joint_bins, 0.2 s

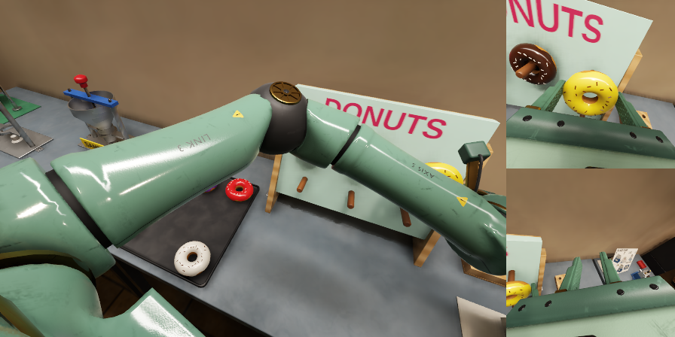R joints 116 30 -94 111 92 -137 -77, 569 -184 483, 83 -44 -35, -11 -73 67, 34. L joints 95 -7 -107 80 65 -108 143, 587 -63 269, 88 17 -45, 19 -98 0, 90. Torso joints 372. Base. Head 35 44. Camera 122 47 613, 59 41 -69, 57 -82 0

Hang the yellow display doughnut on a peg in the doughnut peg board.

128 128 128 128 128 128 128 79 125 128 126 113 118 145 115 192 128 128 128 128 128 128
